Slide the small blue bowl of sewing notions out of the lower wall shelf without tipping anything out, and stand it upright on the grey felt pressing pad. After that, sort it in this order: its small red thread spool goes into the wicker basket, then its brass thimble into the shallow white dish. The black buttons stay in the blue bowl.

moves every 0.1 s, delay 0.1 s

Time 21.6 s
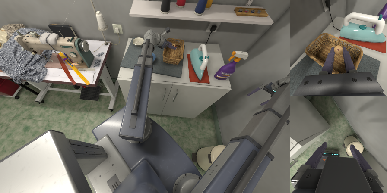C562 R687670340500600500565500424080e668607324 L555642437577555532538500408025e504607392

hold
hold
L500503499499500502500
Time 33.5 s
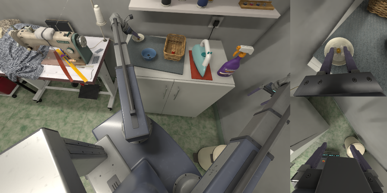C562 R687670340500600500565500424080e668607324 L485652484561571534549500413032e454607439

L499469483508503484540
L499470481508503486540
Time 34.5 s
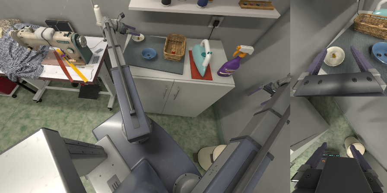C562 R687670340500600500565500424080e668607324 L484638476578549539545500411080e443607427

hold
hold
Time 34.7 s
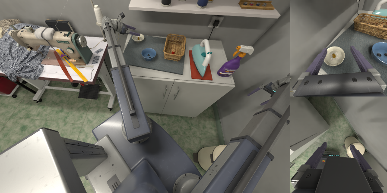C562 R687670340500600500565500424080e668607324 L484638476578549539545500411080e443607428

hold
hold
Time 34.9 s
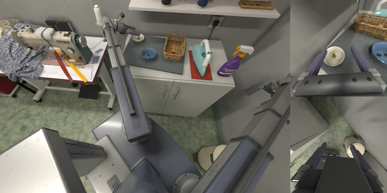C562 R687670340500600500565500424080e668607324 L484638476578549539545500411080e443607428

done
